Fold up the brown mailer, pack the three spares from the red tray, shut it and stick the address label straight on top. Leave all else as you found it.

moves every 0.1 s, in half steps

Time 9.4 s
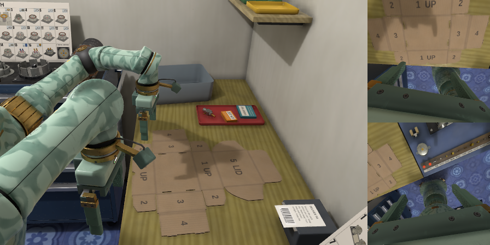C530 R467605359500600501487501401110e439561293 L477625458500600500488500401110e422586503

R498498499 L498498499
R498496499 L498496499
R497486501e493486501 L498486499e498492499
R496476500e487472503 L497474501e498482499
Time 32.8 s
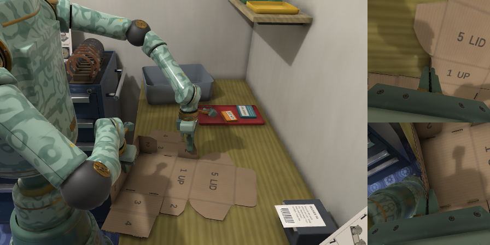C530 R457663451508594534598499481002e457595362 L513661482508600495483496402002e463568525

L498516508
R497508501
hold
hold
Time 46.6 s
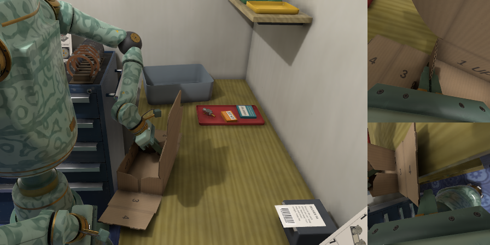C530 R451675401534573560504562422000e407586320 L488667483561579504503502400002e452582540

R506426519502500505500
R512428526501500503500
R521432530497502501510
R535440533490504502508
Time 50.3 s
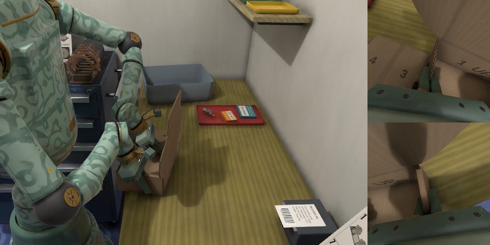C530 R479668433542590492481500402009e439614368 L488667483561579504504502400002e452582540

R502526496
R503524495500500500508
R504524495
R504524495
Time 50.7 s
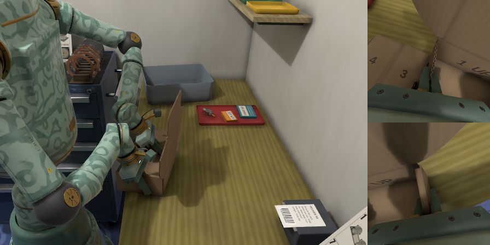C530 R479669434540591492481500402009e439614368 L488667483561579504504502400002e452582540

R504524495
hold
hold
R506516496498500495490 L498502499498502495510
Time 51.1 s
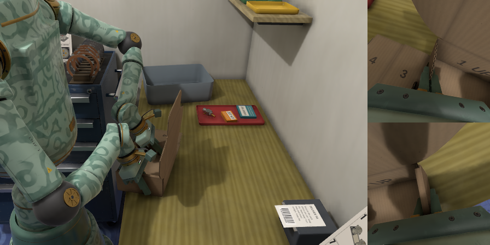C530 R479669434540591492481500402009e439614368 L488667483561579504504502400002e452582540

R506510496 L499490497497504496512
R504508495 L496474494496512505500
L495466493494520517500
L492474494491530527500
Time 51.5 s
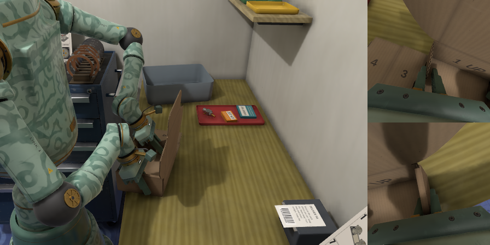C530 R479669434540591492481500402009e438614368 L487663483556583498497500400014e453577543

R506508496 L488488492488534534510
L490494484478534536500
L497492474470528534500e497466521
L509492460463522526500e496486513
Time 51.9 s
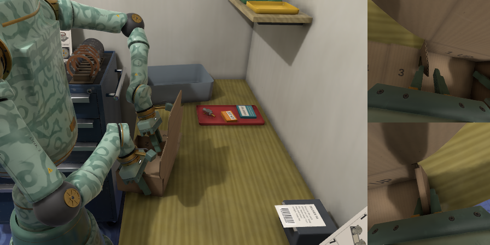C530 R479669433540591492481500402009e438614368 L485661480532592476476483404024e454566548

L520492450462516519500e504496495
L529494454471510510500e506506487
R506508496 L532496467483504503500e509506482
R517508497500494496500 L525500486493496501500e505506489
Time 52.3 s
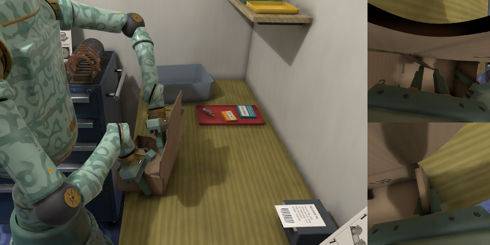C530 R479669433540591492481500402009e438614368 L490660471521587455471462412024e455566546

R531508500500488496500 L520500501499490502500
R542508501498484495500 L518502509500486500500
R547508503500480496500 L521502512500482500500
R550508502500480496500 L522502513500480500500
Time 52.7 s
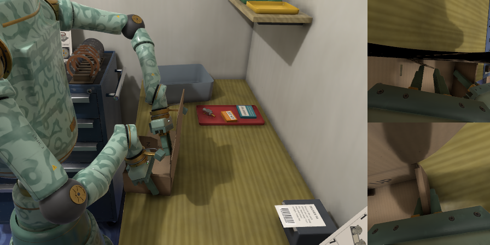C530 R486669434540592496491500400009e443611367 L494660472525587457480461410024e454568547

R549510504500480496500 L522500511500480500500
R543510503500482496500 L520500510500482500500
R537510502500484496500e519482498 L513500511500486500483
R525510499 L494502526500492500500
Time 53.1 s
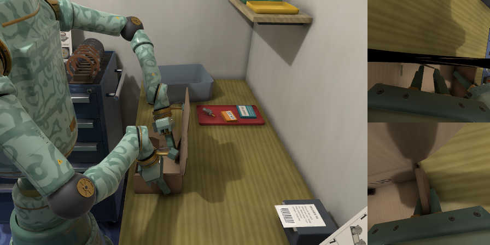C530 R494669435540592501503500400009e448607367 L497659474530587460491461408022e453570548

R513510497500496496500 L473500547498496499478
L460486572494500499500
L459470584489504499500
L462472595487504503500
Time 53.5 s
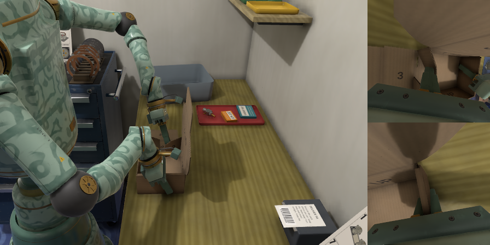C530 R495669435540592502505500400009e449606367 L491658485531585458492458409000e444567561

L460484599490504506500e439460566
L444494586497502505500e428482560
L422502569505500504500e416498557
L403508548509498500500e411510550
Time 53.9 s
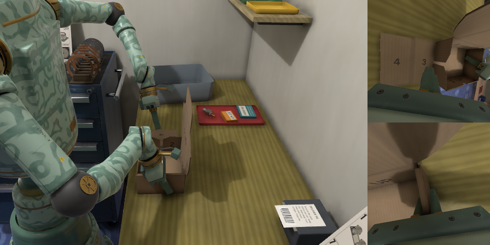C530 R495669435540592502505500400009e449606367 L479655506527585455492455411000e429562574

L396510534513496497500
L411508523511496496500
L432504516508498497500
L462504508505498498500
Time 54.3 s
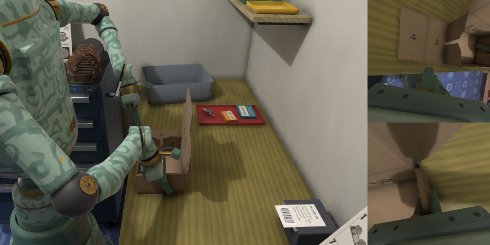C530 R495669435540592502505500400009e449606367 L462656512530587461493461408000e413565582

hold
hold
hold
R502508496507500495500 L500502496505502498500
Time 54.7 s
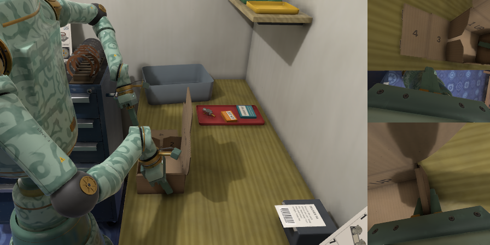C530 R495669435540592502505500400009e449606367 L459656513531587463494463407000e411565582

R503508495515500496500 L502504492512504493500
R503506495521500497500 L504504487519504489500
R503504495524500496500 L506504483520504486500
R502502496524500496500 L505504485520504487500
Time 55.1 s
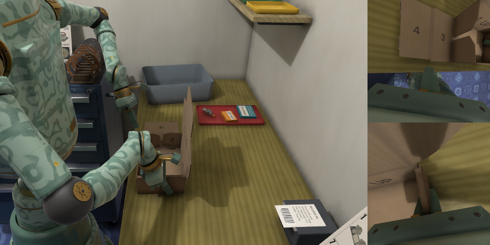C530 R495669435540591514504513401009e447605361 L459657510537589472489474404000e413569580

R502502496520498496500 L506506487517504488500
R501502498511498496500 L516518490513502486500
L527532491511500483500
L533538492510500480500
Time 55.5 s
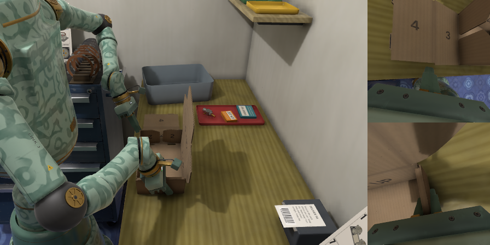C530 R496669435539589522505522403009e446605357 L462661508545587480485486402000e417576577

L532534489510498480500
R501504498491500496500 L526514484501496485500
R500506500481500493500 L520494478491494491500e509510491
R502506501477500493500 L518492478485496495500
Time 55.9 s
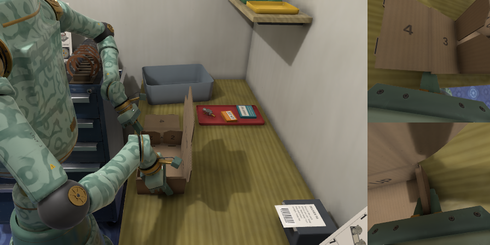C530 R496669434539590518504518402009e446605360 L467665505554582483486489402000e419582573

R500508504477498493500 L517500475481500497500
R500510504479494492500 L513500473480500499500
R497510505483494494500 L510488476482500500535
L511468492487502505500
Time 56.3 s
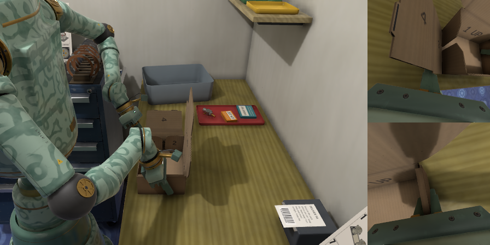C530 R496669434540592504502503400009e448607366 L470665500555579474487477404000e419582573

R498510504 L512450508490504511540
L518444513489504519527
L525446508486506524527
L538454501488506525500e547428499
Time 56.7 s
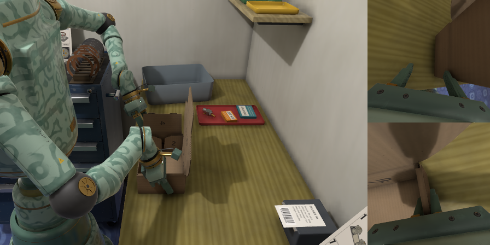C530 R496669435540592503504501400009e448607367 L473654502545582465488467406076e422571576

L548462492490504524504
L552474481491502522500
L551486469493502519500
L548500461497500514500
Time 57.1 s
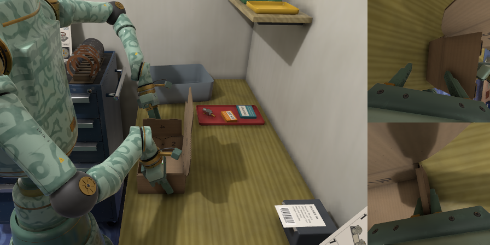C530 R496669435540592502504500400009e448607367 L483649498531586459491460409080e435560571

L542512456499500511493
L527522455505498507500
L513526460515496505489
L502524463522492504500
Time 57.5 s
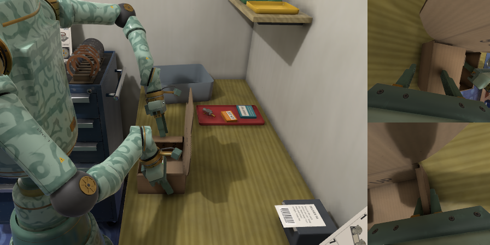C530 R496669435540592501503500400009e448607368 L488652490526589463494463407061e445561561

L500522469528490502493
L499522475534490499500
L503522484534490494495e542508436
L509526495531490491500
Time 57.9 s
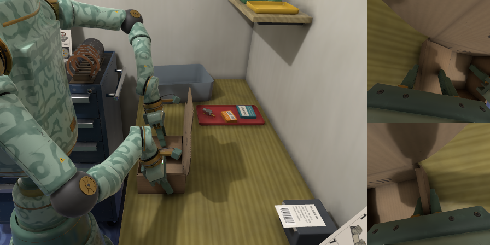C530 R496669435540592501504500400009e448607368 L488656485527594482500481402049e454564549

L513530504529492487496
L514536507521494484500
L513538504514496485500
L512534503506498487500
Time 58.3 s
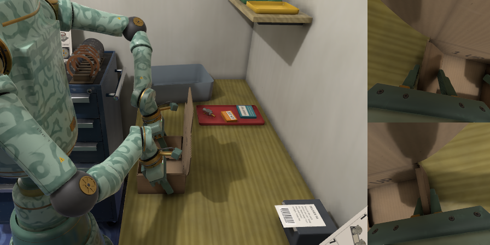C530 R496669435540592501504500400009e448606368 L491662485537593499504498400045e456570541

L508528506504498491475
L503516513
L502510514499500497490
L500508518501500498490
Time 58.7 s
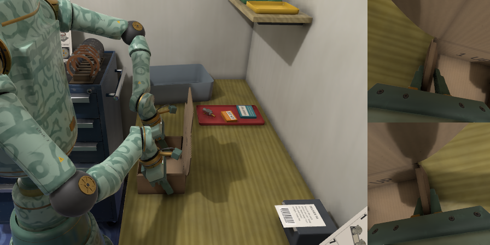C530 R496669435540592501504500400009e448606368 L492666486542591500505498400024e455572542

L501506521504500500490
L500506518506500501490
L502508514506500501490
L501508512506498501492
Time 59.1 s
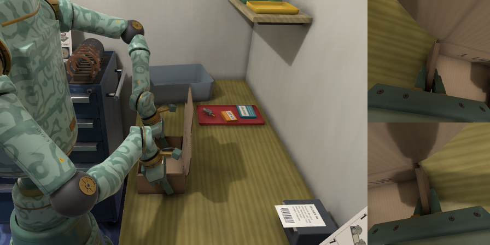C530 R496669435540592501504500400009e448606368 L492666488543590499504497400014e454572544

L500508509506498501494
L501508507504500502495
L501508507502500501495
L502508505502500501495
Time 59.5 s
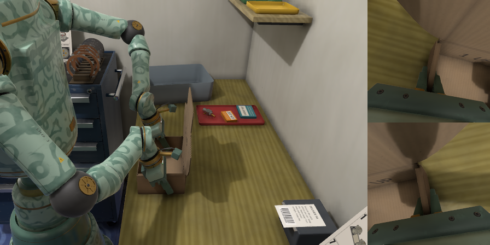C530 R496669435540592501504500400009e448606368 L492666488543590502505500400009e455572543

hold
L502510505499500502508
L502516505
L502524505
